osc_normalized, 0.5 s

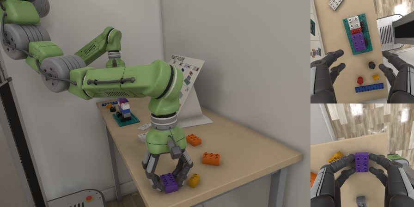R 368 -550 21, 0 1 -100, -99 13 0, 31, tips 19 -24 146, 18 23 147, -18 25 146, -18 -24 146. L 386 35 133, -4 -15 -99, -97 25 0, 91, tips 19 55 146, 18 -52 147, -18 -51 147, -18 51 147. Base. Camera 199 -948 363, 34 89 -31, 92 -38 -8

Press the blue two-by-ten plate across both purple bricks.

[0.001, 0.003, 0.034, 0.000, 0.000, 0.000, 0.82, 0.000, 0.122, -0.048, 0.000, -0.172, -0.078, 0.000, -0.170, -0.067, 0.000, 0.170, -0.067, 0.018, 0.420, -0.094, 0.064, -0.028, -0.562, -0.01, 0.000, -0.085, -0.037, 0.000, 0.047, -0.038, 0.000, 0.039, -0.036, 0.000, -0.039, -0.039, 0.000, 0.000, 0.000]
